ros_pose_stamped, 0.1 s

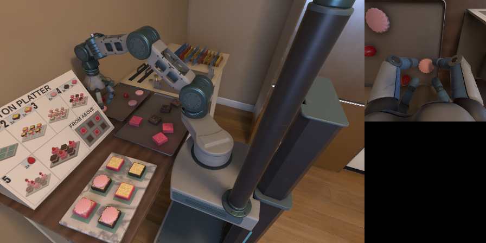R 666 -119 50, 0 0 -100, 71 70 0, 54, tips 0 -37 157, 36 0 157, 0 37 158, -36 0 157. Base. Camera 19 500 645, 24 -72 -66, -93 -36 5
pose: {position: {x: 0.6663, y: -0.1187, z: 0.0504}, orientation: {x: -0.385, y: -0.923, z: -0.001, w: 0.000}}
gripper: {position: 0.0544}
thumb: {thumb_x: 0.0000, thumb_y: -0.0368, thumb_z: 0.1575}
index: {index_x: 0.0365, index_y: 0.0000, index_z: 0.1573}
middle: {middle_x: 0.0000, middle_y: 0.0366, middle_z: 0.1575}
ring: {ring_x: -0.0365, ring_y: 0.0000, ring_z: 0.1572}
base: {forward: 0.0000, left: 0.0000, turn_left: 0.000}

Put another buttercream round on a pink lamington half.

pose: {position: {x: 0.6654, y: -0.1181, z: 0.0413}, orientation: {x: -0.385, y: -0.923, z: -0.001, w: 0.000}}
gripper: {position: 0.0547}
thumb: {thumb_x: 0.0000, thumb_y: -0.0370, thumb_z: 0.1575}
index: {index_x: 0.0369, index_y: 0.0000, index_z: 0.1574}
middle: {middle_x: 0.0000, middle_y: 0.0369, middle_z: 0.1576}
ring: {ring_x: -0.0368, ring_y: 0.0000, ring_z: 0.1573}
base: {forward: 0.0001, left: 0.0000, turn_left: 0.000}
